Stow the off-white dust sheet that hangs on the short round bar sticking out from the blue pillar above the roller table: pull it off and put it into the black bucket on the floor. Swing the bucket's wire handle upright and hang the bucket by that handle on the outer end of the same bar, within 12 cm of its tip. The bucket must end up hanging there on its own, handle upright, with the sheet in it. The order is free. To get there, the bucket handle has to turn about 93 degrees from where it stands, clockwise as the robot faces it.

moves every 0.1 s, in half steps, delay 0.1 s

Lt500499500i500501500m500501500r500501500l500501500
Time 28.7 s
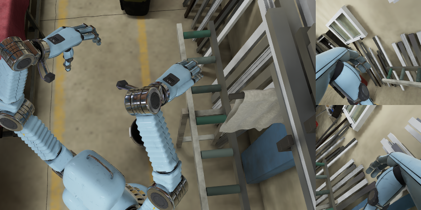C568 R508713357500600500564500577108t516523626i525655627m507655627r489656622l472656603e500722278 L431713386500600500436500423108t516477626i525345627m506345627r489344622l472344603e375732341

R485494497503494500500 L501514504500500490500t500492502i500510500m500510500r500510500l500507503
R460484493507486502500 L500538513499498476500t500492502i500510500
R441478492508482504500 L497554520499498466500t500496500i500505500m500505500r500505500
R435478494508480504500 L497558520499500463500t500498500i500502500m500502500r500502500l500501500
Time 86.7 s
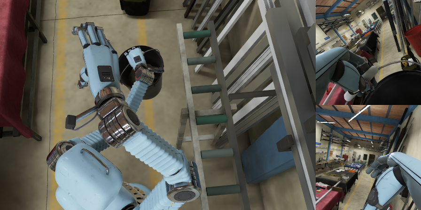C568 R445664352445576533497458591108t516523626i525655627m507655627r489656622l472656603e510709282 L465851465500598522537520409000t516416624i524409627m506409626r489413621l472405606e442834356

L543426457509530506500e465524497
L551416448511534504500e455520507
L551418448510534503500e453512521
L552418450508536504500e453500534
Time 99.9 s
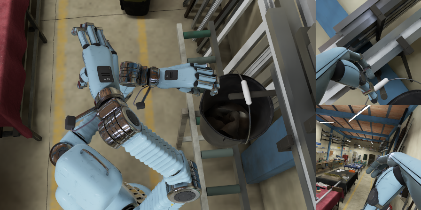C568 R445664352445576533497458591108t516523626i525655627m507655627r489656622l472656603e510708282 L530723355554584497416554505036t516437627i525385627m507384627r489384622l473382606e452774377

hold
hold
hold
hold
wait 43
done
